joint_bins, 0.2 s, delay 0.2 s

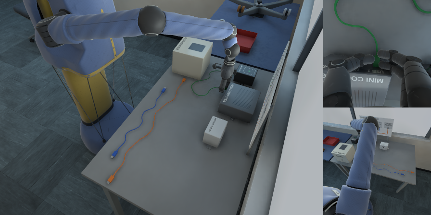R joints 108 -11 -123 63 -64 30 67, 869 231 42, 2 -1 -100, -15 99 -1, 7, tips 0 -17 158, 15 10 160, -15 15 160. Torso joints 579. Base. Camera 1153 -809 976, -39 55 -73, 82 57 -1

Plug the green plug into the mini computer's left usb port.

129 129 129 130 127 128 129 32 128 116 132 128 139 130 128 139 131 128 128 128 128
